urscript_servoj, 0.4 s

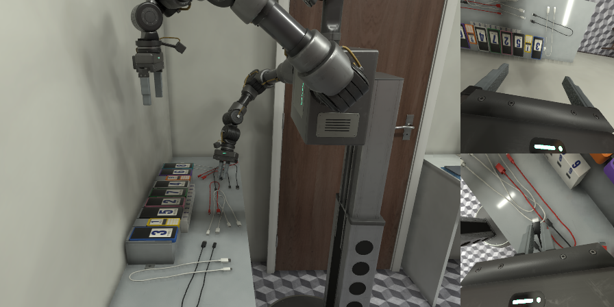R joints 66 60 -114 104 -23 -6 -126, 419 -312 877, 17 44 -88, 93 -37 0, 15. L joints 133 12 -126 80 -74 45 151, 570 182 1340, 0 0 -100, 0 100 0, 110. Torso joints 896. Base. Camera 299 1087 1502, 5 -94 -34, -100 -6 0
servoj([1.1489, 1.0475, -1.9954, 1.8215, -0.4053, -0.1071, -2.1987]) # right
rq_move(221) # right
servoj([2.3249, 0.2171, -2.1999, 1.4027, -1.2938, 0.7928, 2.6283]) # left
rq_move(0) # left
set_torso([0.896])
set_base([0.000, 0.000, 0.0000])

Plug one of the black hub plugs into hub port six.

servoj([1.1050, 0.8490, -1.9444, 1.9860, -0.4550, -0.6215, -1.5827]) # right
rq_move(255) # right
servoj([2.3252, 0.2191, -2.1985, 1.4060, -1.2933, 0.7906, 2.6304]) # left
